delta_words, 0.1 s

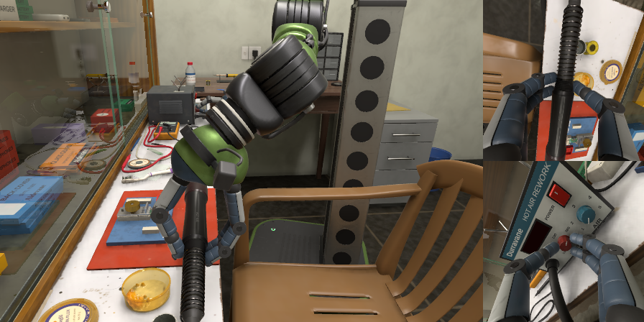R -154 303 1268, -99 14 -9, 5 78 63, 15, tips 0 -15 143, 12 18 147, -12 18 146. L -54 258 345, -17 96 -21, -97 -20 -15, 20, tips 0 20 145, 12 -17 145, -12 -19 145. Base. Camera 348, 1 38 93, 100 -2 0

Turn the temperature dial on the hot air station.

R right 8 away 1 tipaway 0 open 1t500500501i500499500m500501500 L up 1 tipaway 0 close 15t500472487i500525488m500526489 B500500500
